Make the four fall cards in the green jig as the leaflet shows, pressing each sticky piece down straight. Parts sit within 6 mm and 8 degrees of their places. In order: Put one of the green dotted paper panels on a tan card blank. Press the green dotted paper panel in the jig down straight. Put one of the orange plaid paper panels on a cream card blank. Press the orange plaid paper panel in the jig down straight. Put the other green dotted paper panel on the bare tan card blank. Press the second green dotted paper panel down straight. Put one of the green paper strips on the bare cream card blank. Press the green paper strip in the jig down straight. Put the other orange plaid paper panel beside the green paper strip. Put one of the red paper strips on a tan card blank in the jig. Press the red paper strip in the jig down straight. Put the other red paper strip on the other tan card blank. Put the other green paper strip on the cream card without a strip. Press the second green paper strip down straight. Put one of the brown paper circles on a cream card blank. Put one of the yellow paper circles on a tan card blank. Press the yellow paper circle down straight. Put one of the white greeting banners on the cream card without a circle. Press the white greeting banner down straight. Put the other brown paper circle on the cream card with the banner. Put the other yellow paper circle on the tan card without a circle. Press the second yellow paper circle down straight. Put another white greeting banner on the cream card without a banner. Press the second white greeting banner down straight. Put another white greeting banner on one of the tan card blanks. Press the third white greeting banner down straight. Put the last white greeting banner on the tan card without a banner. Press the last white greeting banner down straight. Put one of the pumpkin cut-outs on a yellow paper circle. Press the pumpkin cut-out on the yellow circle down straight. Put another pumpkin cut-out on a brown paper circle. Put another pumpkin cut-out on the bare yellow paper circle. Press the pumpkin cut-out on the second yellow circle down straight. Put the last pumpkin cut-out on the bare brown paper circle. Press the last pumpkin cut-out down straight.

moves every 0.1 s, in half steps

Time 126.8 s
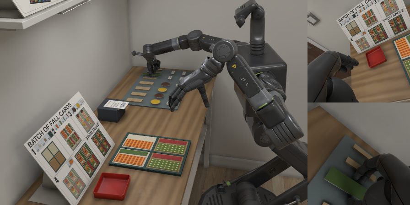C528 R487730779500600501528499596035t515522625i523573625m506572625r490540566l478539559e554660733 L522644508500600500600500499096t515512623i521394624m504394625r487393622l472396602e591650476

Rt500512500i500489500m500488500
Rt500513500i500488500m500488500
Rt500505499i501500500m500500499
Rt501509497i500500499m500499498r500500499l501500499
Rt501514495i499498498m499498497r500500497l501500497
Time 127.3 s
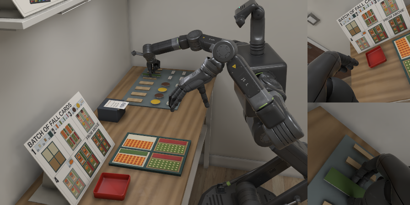C528 R487730778500600500528500596025t515525625i524565626m507565625r490540566l479539559e554660733 L522644508500600500600500499096t515512623i521394624m504394625r487393622l472396602e591650476

Rt501515496m499496498
Ri499495499m500495499r500500497
Rr500500497l500500498
Rl500500498
Rr500500497l500501498
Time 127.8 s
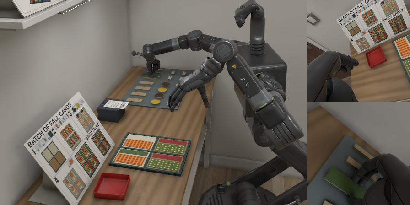C528 R487730778500600500528500596024t515526625i523565625m507564625r490540561l479540555e554660733 L522644508500600500600500499096t515512623i521394624m504394625r487393622l472396602e591650476

Rm499495498r500500497l501501498
hold
R504492503r500501497l500501498
R504472501
R502458486500498500500
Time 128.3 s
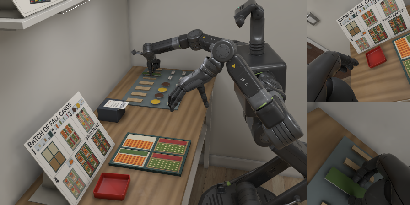C528 R488727778500600501528499596023t515527625i523565625m506565625r490541557l479541552e555659734 L522644508500600500600500499096t515512623i521394624m504394625r487393622l472396602e591650476

R501454466r500501499l500501498
R499462437500496500500e513472510
R499470411502496500500e513474508
R498478391500496500500r499502499e506478503
R498480382500496500500e500484498
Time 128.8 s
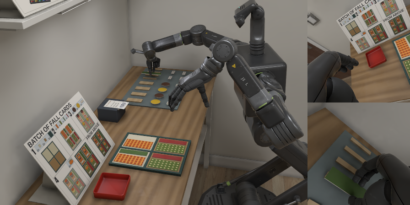C528 R487719759500600501525499597023t515527625i523565625m506565625r490542556l478542551e558653736 L522644508500600500600500499096t515512623i521394624m504394625r487393622l472396602e591650476

R498482380498494500500e491486493
R498482378498494500500e484488487
R498484378498494500500e475484480
R498486376
R498488376500494498500
